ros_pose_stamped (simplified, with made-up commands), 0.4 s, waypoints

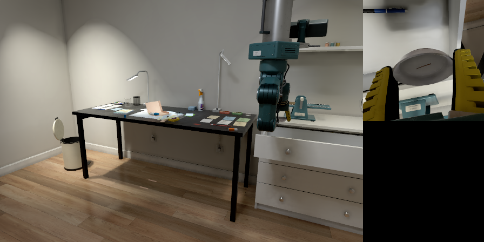R 254 119 872, 37 29 -88, -61 79 0, 76. Base. Camera -985 -842 1219, 46 85 -24, 88 -47 0
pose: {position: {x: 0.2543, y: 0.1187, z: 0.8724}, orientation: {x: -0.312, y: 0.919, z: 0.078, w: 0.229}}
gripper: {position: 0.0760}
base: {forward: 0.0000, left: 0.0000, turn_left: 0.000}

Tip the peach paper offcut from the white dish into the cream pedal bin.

pose: {position: {x: 0.2543, y: 0.1191, z: 0.8725}, orientation: {x: -0.313, y: 0.919, z: 0.078, w: 0.229}}
gripper: {position: 0.0664}
base: {forward: -0.0095, left: 0.0135, turn_left: 0.000}
